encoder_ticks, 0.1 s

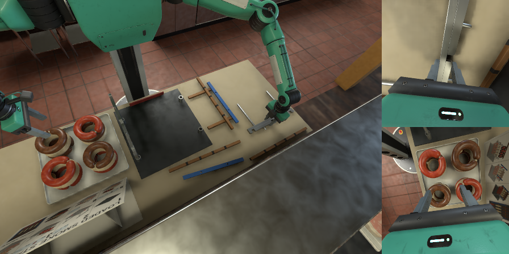R joints 92 93 -94 127 -78 80 122, 390 -402 255, 0 26 -96, 100 2 1, 70. L joints 79 52 -113 58 102 -59 96, 651 552 14, 1 0 -100, 100 3 1, 30. Torso joints 684. Base. Camera 885 -121 864, -39 27 -88, 45 89 7
3099,3104,983,3497,1158,2962,3438,70,2947,2643,764,2709,3206,1378,3135,30,684,0,0,2048

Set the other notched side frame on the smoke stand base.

3099,3104,983,3497,1158,2962,3438,70,2947,2644,765,2711,3205,1378,3132,0,684,0,0,2048
